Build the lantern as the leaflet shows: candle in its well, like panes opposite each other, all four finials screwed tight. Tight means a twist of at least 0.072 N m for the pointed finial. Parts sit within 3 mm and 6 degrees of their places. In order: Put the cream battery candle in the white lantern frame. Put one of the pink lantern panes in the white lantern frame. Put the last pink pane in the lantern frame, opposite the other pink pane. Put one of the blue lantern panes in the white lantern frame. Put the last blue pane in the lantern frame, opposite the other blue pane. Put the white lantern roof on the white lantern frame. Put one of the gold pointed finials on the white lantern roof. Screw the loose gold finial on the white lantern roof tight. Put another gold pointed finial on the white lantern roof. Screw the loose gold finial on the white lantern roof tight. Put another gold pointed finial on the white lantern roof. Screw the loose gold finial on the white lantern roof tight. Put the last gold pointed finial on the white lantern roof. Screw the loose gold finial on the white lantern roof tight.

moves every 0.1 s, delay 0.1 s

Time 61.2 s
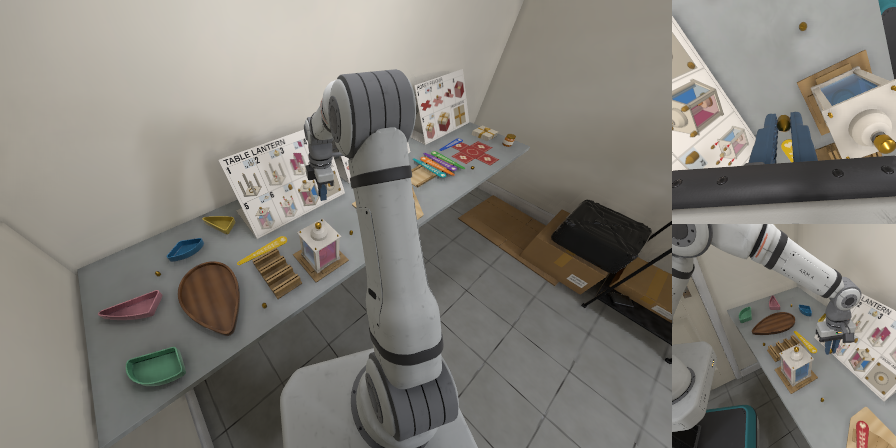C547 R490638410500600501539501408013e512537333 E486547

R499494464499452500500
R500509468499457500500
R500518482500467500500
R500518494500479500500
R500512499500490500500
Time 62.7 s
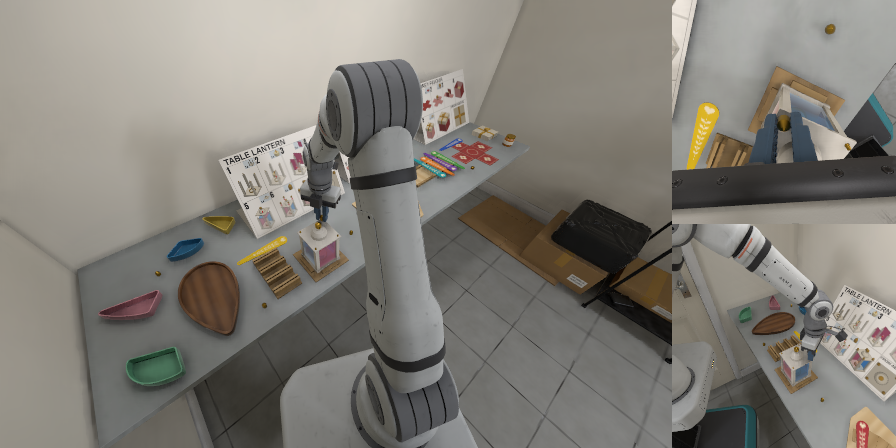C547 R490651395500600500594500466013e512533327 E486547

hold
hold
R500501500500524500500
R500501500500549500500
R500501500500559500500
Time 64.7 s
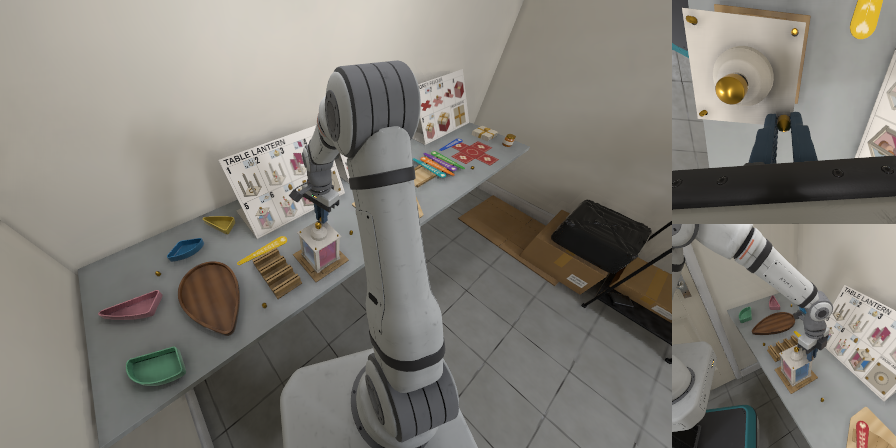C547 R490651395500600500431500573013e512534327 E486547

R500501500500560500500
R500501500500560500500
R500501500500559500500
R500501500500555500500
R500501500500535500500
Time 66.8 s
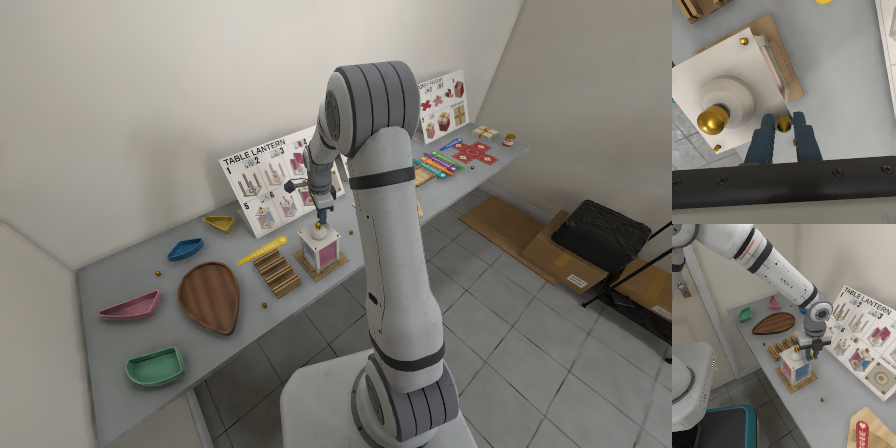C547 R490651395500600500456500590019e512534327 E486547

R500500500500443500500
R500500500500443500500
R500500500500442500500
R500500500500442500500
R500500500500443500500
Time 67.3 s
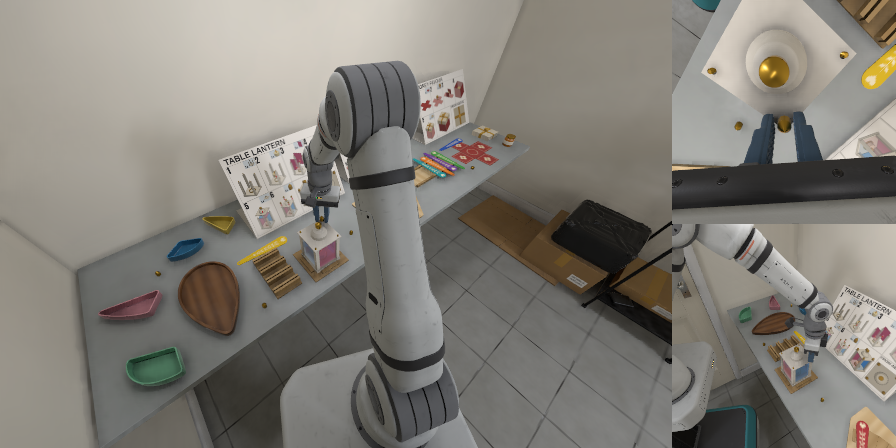C547 R490652395500600500400500502019e512534328 E486547

R500499500500443500500
R500499500500442500500
R500500500500442500500
R500500500500443500500
R500500500500443500500
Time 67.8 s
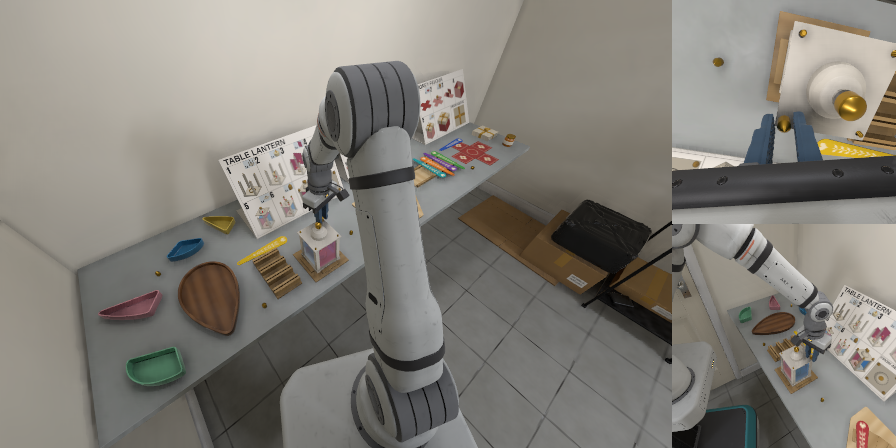C547 R490652395500600500452500412019e512534328 E486547

R500500500500443501500
R500500499500442501500
R501500500501442500500
R500499500501443500500
R500499500500443500500
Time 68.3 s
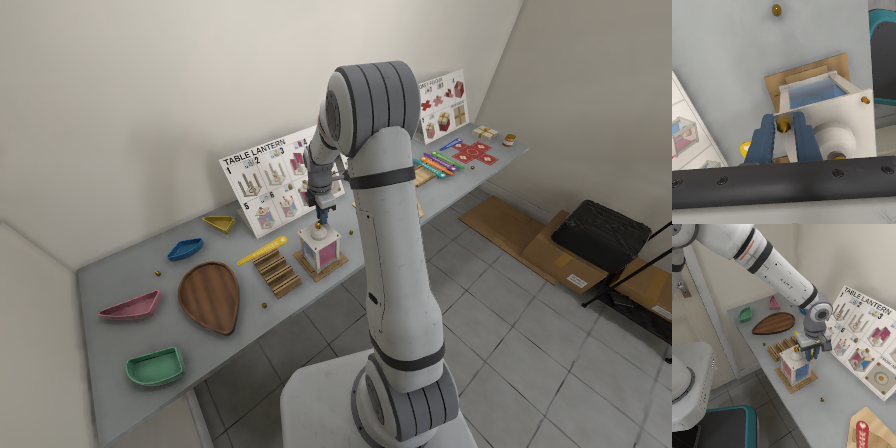C547 R490652395500600500555500417019e512534328 E486547

R500500500500442500500
R500500500500442500500
R500500500500456500500
R500500500500479500500
hold
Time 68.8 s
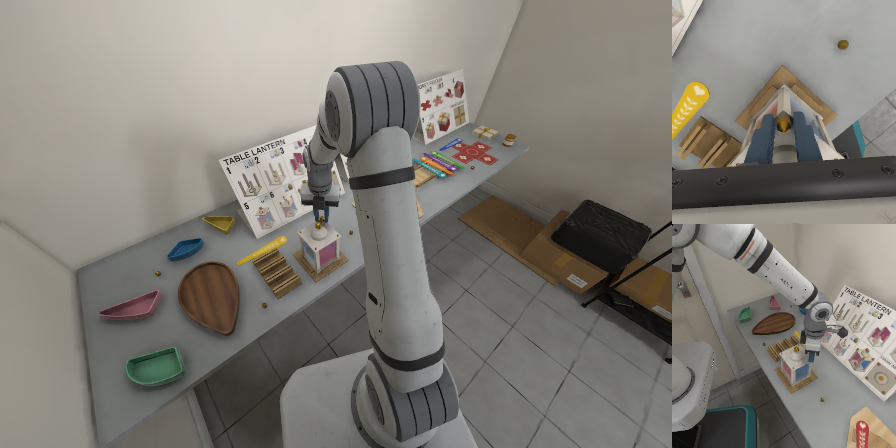C547 R490652395500600500600500495019e512534328 E486547

hold
R500499499500500500481
hold
R500500500
hold
R500500500500505500500
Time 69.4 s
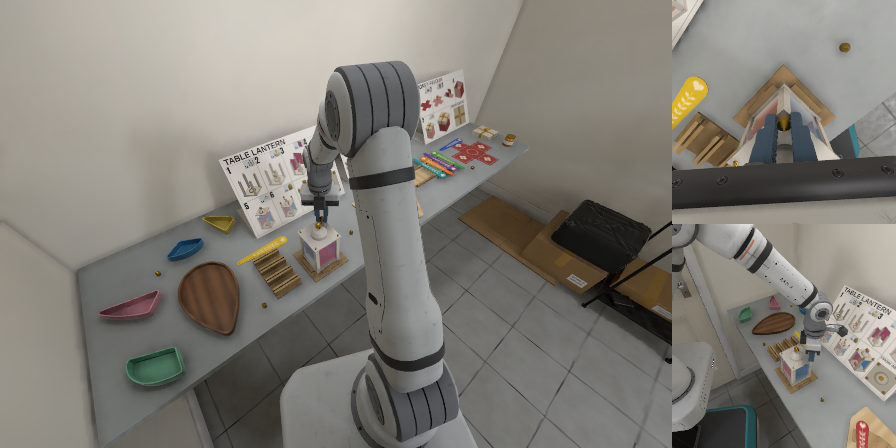C547 R490651395500600500600500497013e512534328 E486547

R500500500500525500500
R500500500500546500500
R500500500500555500500
R500500500500557500500
R501500500500557500500
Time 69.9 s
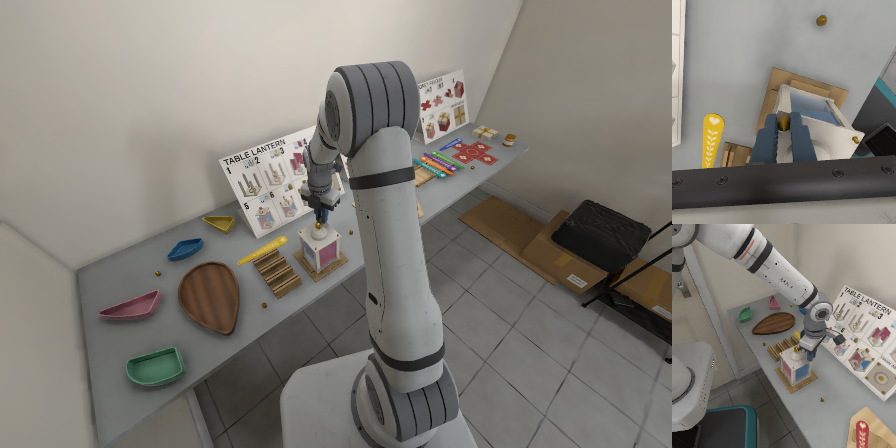C547 R490651395500600500582500443012e512534327 E486547

R501500500500557500500
R501500500500558500500
R501500500500558500500
R501500500500557500500
R501500500500557500500
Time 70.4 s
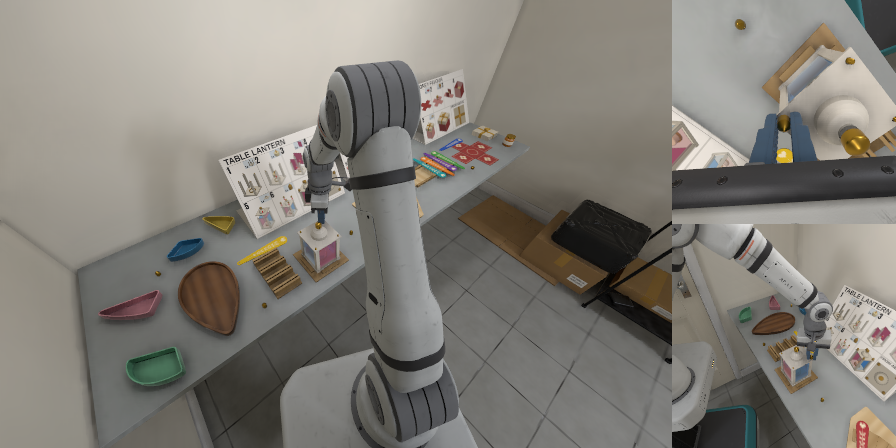C547 R490651395500600500487500401012e512534327 E486547

R501500500500558500500
R501500500500558499500
R501500499499557499500
R501500499500557500500
R500500499500558500500
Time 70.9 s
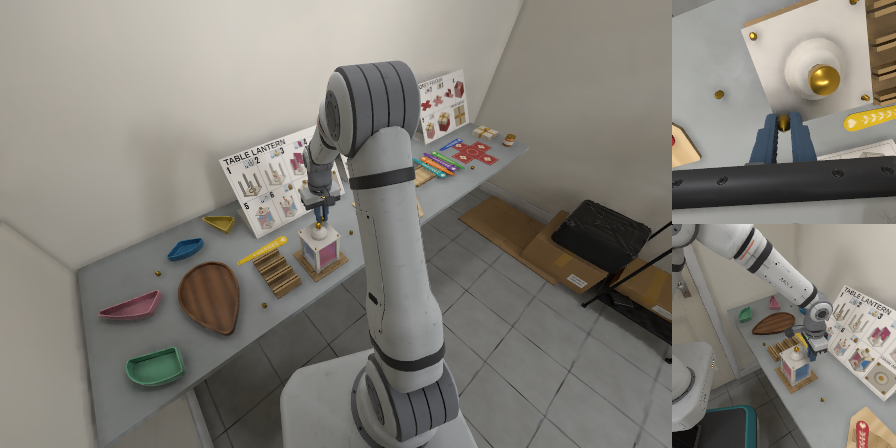C547 R490651395500600500406500466012e512534327 E486547

R500500499499558500500
R500500500500557500500
R500500500500557500500
R500500500500558500500
R500500500500558500500
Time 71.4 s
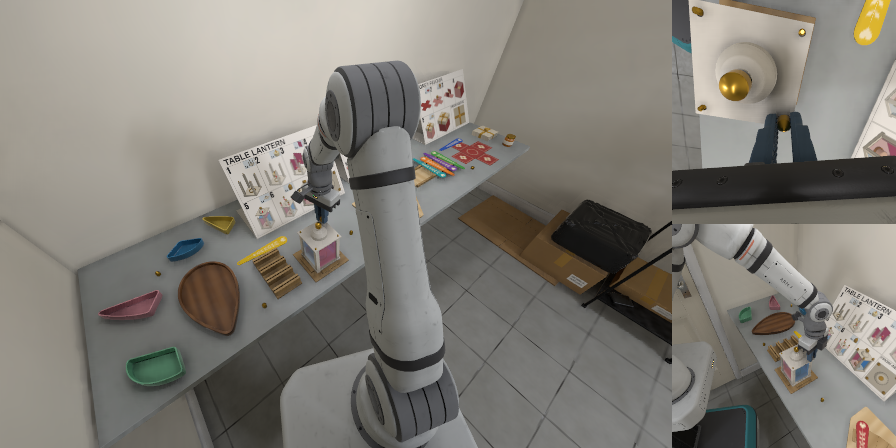C547 R490652395500600500426500567012e512534328 E486547

R500500500500557500500
R500500500500557500500
R500500500500557500500
R500500500500554500500
R500500500500534500500
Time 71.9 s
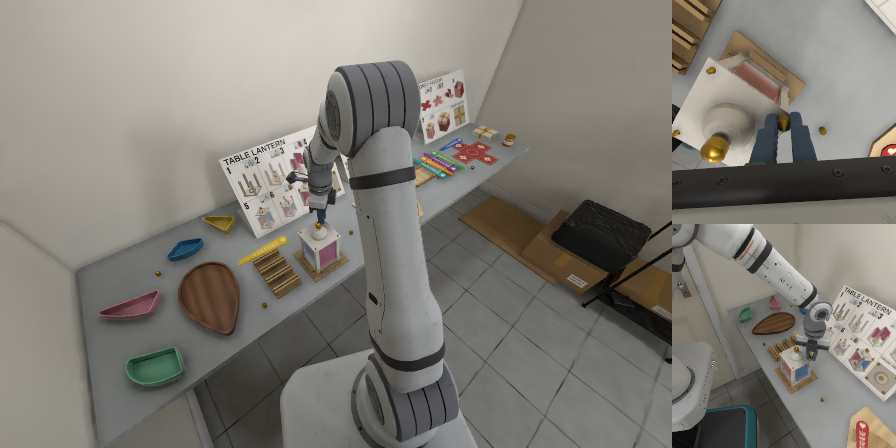C547 R490652395500600500526500597012e512534327 E486547

hold
hold
hold
R500500500500500500514
R500500500500500500507
hold
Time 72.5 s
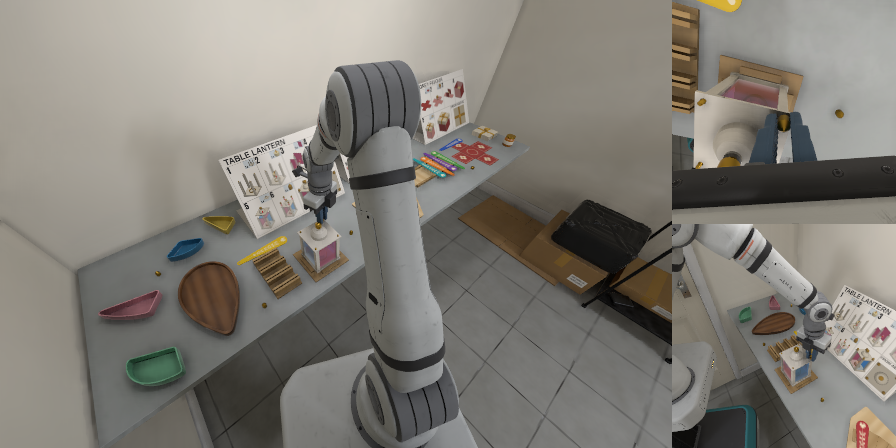C547 R490652395500600500553500585012e512534327 E486547

hold
R500499500500487500500
R500499500500464500500
R500499500500448500500
R500500500500443500500
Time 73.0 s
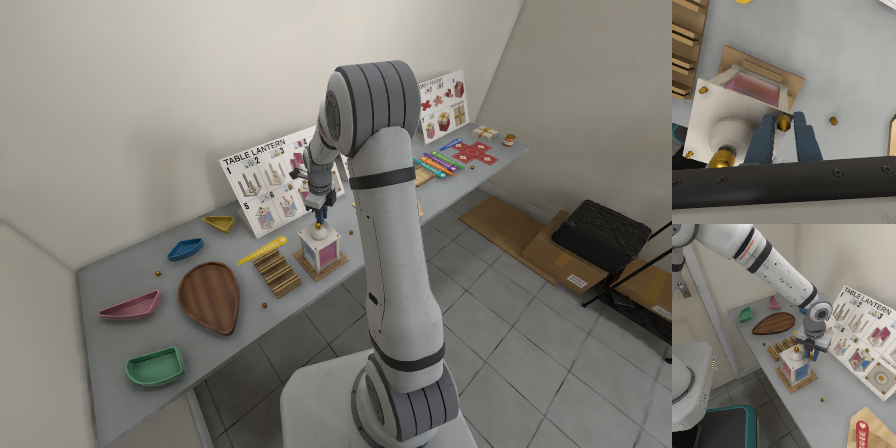C547 R490651395500600500530500595019e512534327 E486547

R500500500500443500500
R500500500500443500500
R500500500500442500500
R500500500500442500500
R500499500500443500500
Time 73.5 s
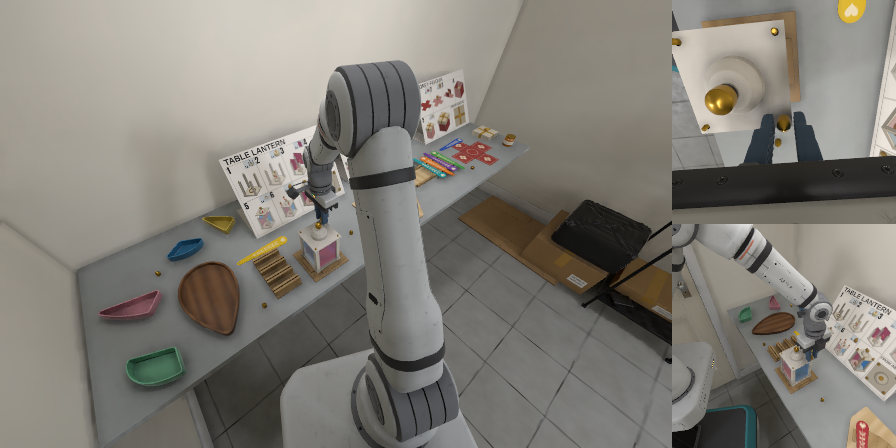C547 R490651395500600500430500571019e512534327 E486547

R500499500500443500500
R500500500500442500500
R500500500500442500500
R500500500500443500500
R500499500500443500500
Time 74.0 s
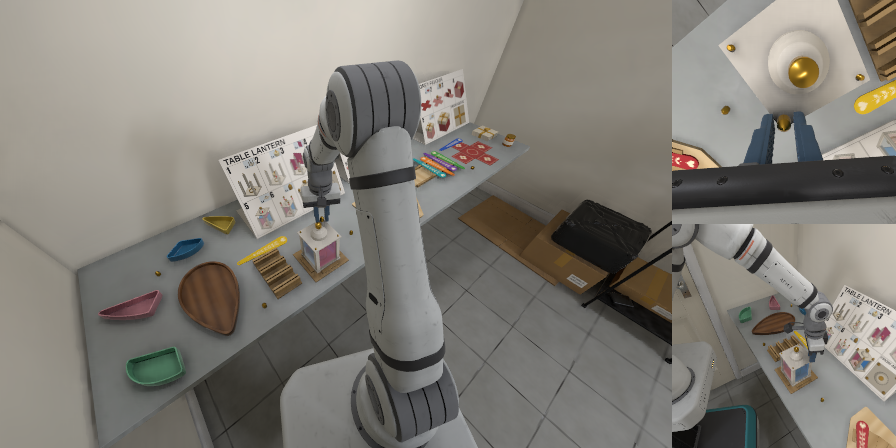C547 R490651395500600500405500470019e512534327 E486547

R500500499500442500500
R500500499500442500500
R500500500500443500500
R500499500501443500500
R500500500501443500500
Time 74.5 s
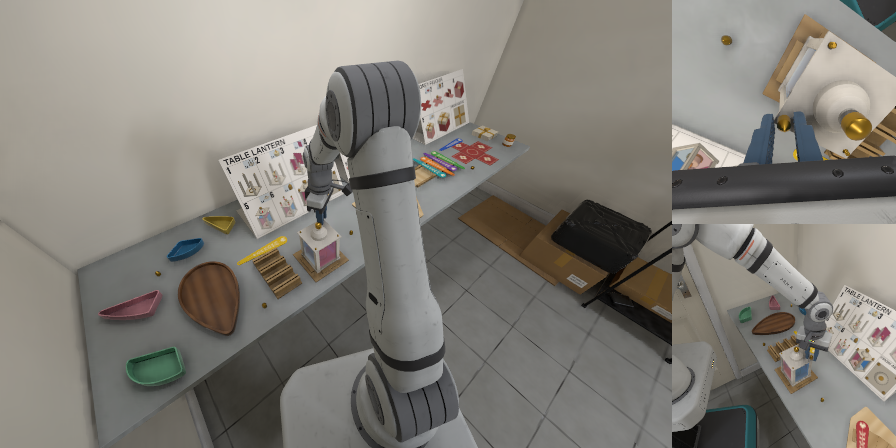C547 R490651395500600500482500402019e512534328 E486547

R500500500500442500500
R500500500500442500500
R500499500500443500500
R500499499500443500500
R500500500500442500500
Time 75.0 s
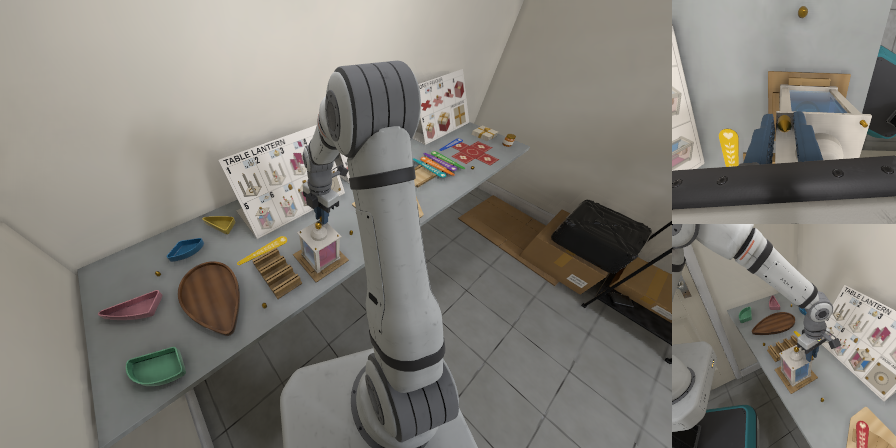C547 R490651395500600500579500439019e512534327 E486547

R500500500500455500500
R500500500500479500500
hold
hold
hold
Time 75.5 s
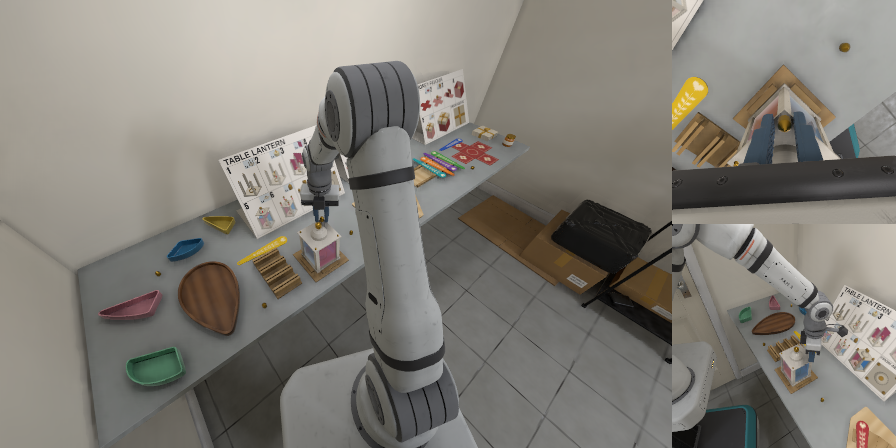C547 R490651395500600500600500497019e512534328 E486547

R501499500500500501481
hold
R500500500
hold
hold
hold
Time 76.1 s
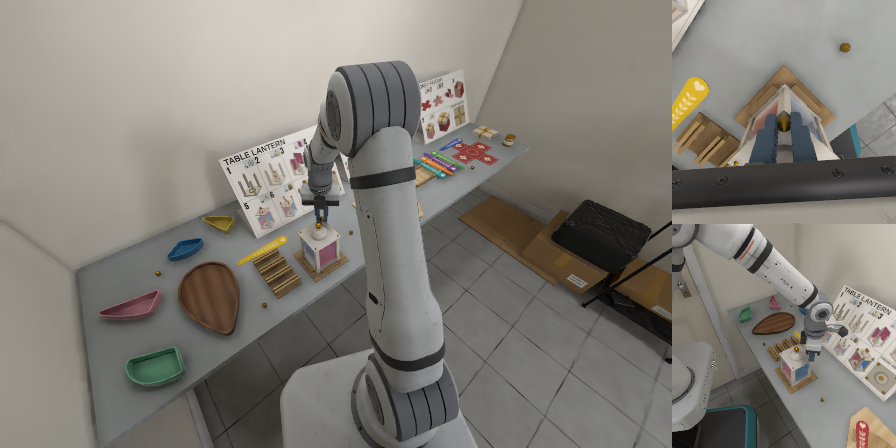C547 R490651395499600500600501497013e512534328 E486547

R500500500500513499500
R500500500500536499500
R500500500500552500500
R500500500500557500500
R500500500500558500500
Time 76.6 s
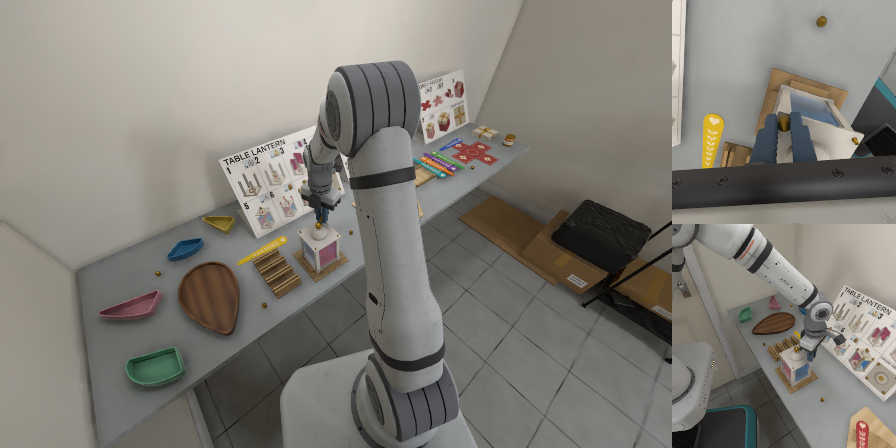C547 R490651395500600500582500443013e512534327 E486547

R499500500500558500500
R499500500500557500500
R500500500500557500500
R500500500500558500500
R500500500500558500500
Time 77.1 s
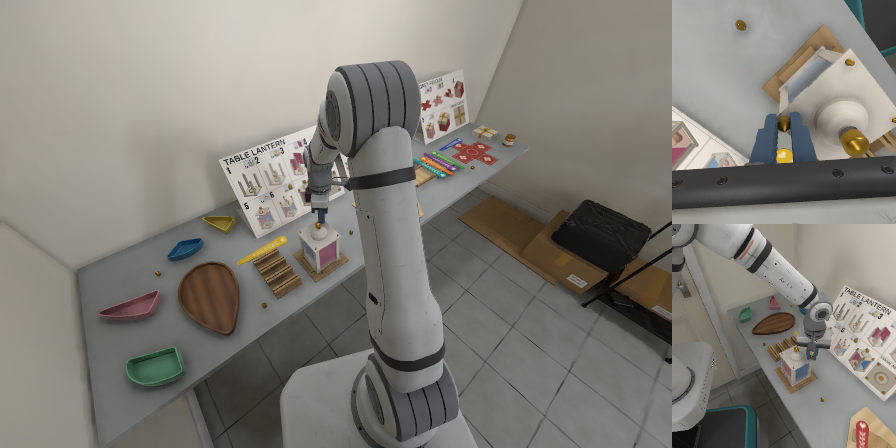C547 R490651395500600500487500401013e512534327 E486547

R500500500500557500500
R500500500500557500500
R500500500500557500500
R500500500500558500500
R500500501500558500500
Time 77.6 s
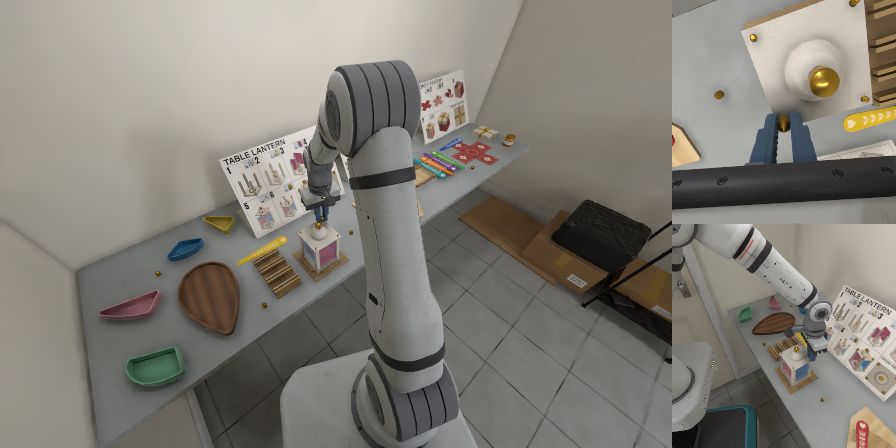C547 R490651395500600500406500465013e512534327 E486547

R500500501499557500500
R501500500500557500500
R501500500500558500500
R501500500500558500500
R501500500500557500500
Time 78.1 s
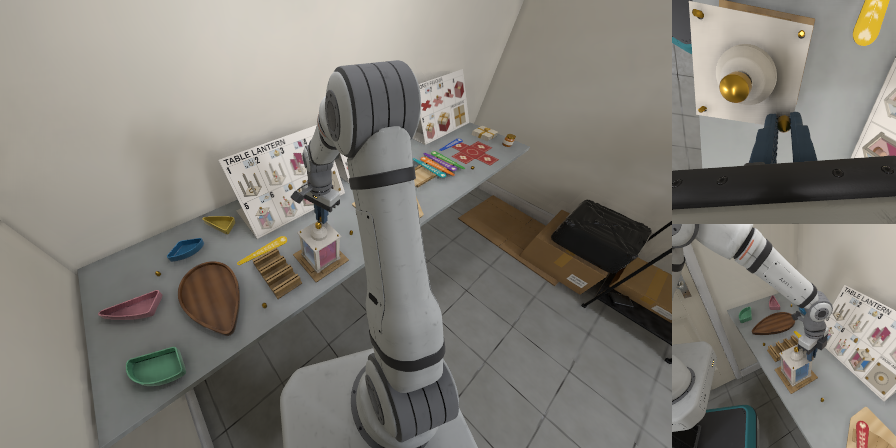C547 R490651395500600500426500568012e512534327 E486547

R501500500500557500500
R501500500500558500500
R501500500500558500500
R501500500500557500500
R501500500500544500500
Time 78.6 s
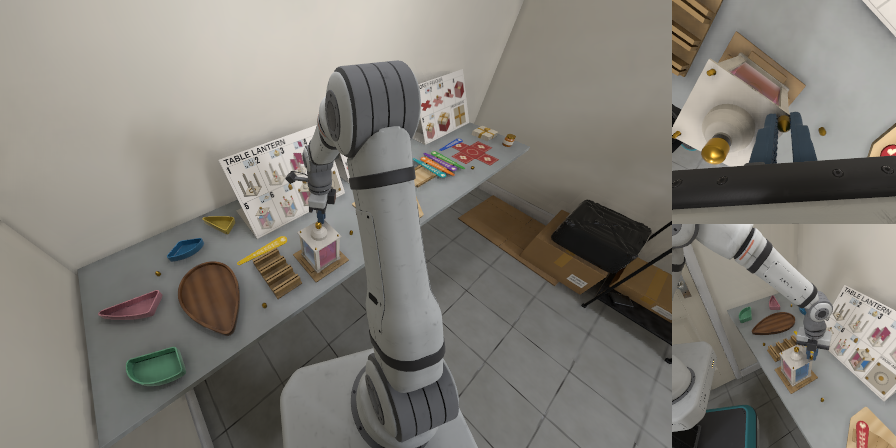C547 R490651395500600500526500597012e512534327 E486547

R501499499500522500500
hold
hold
hold
R501500500499499500515
R501500500499500500507
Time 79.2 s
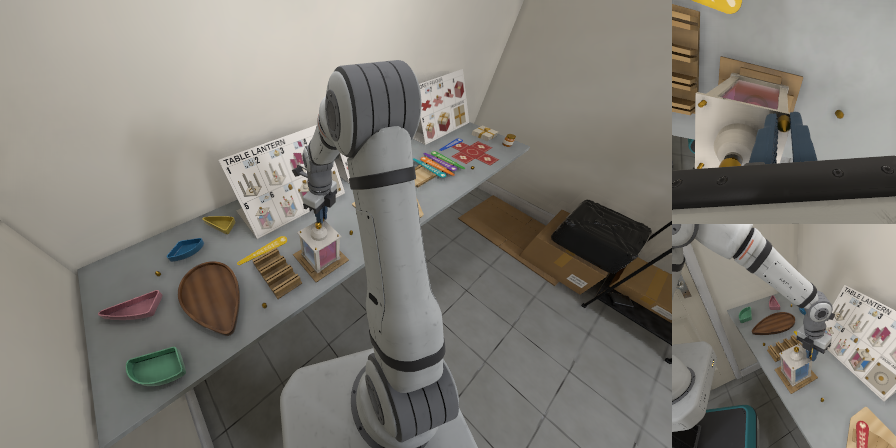C547 R490651395500600501553500585012e512534327 E486547

R501500500500500500500
hold
R499499499500487500500
R499499500500464500500
R500500500500448500500
